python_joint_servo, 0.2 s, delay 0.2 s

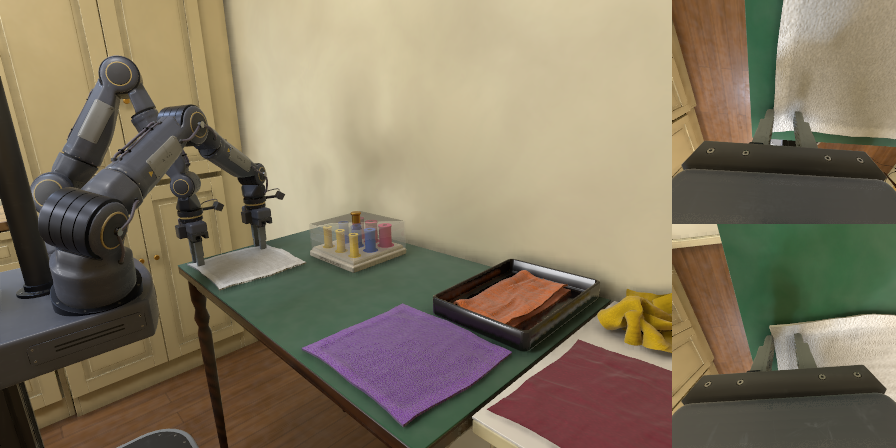R joints -39 75 -19 57 2 59 31, 543 105 15, 0 0 -100, 0 -100 0, 28. L joints -32 40 -18 126 -21 22 37, 343 110 15, 0 0 -100, 0 -100 0, 28. Torso joints 495. Base. Camera -14 -1052 412, 58 77 -27, 79 -61 -7
right.servo_j([-0.686, 1.314, -0.328, 0.999, 0.027, 1.038, 0.548])
right.gripper.move(0.028)
left.servo_j([-0.553, 0.706, -0.310, 2.197, -0.359, 0.392, 0.639])
left.gripper.move(0.028)
torso.move(0.495)
base.move(0.000, 0.000, 0.000)

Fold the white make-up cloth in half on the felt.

right.servo_j([-0.684, 1.317, -0.327, 0.999, 0.028, 1.035, 0.547])
right.gripper.move(0.023)
left.servo_j([-0.551, 0.712, -0.311, 2.196, -0.356, 0.385, 0.644])
left.gripper.move(0.021)
